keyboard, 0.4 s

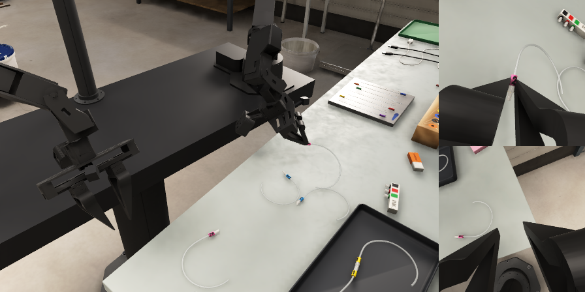R -159 428 352, 40 81 -42, -73 1 -69, 28. L 202 508 653, 59 80 -8, -4 -7 -100, 6. Camera 572, 0 63 78, 100 0 0

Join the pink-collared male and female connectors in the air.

R> x1 L> a2 f44 w6 i7 q13 j7 x6
